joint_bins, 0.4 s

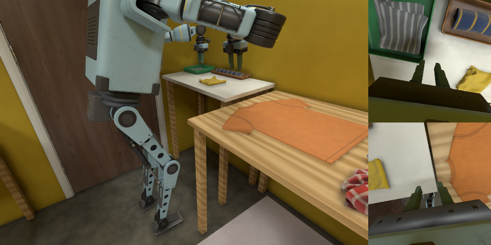R joints 79 48 -69 119 66 -94 66, 434 -212 937, 15 0 -99, -1 -100 -1, 40. L joints 78 29 -54 68 59 -97 27, 589 271 898, 0 0 -100, -2 -100 0, 26. Torso joints 475. Base. Camera -293 -889 1127, 46 77 -44, 84 -54 -6

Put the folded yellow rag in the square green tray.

127 135 130 130 129 130 124 94 128 128 128 128 128 128 128 59 128 128 128 128
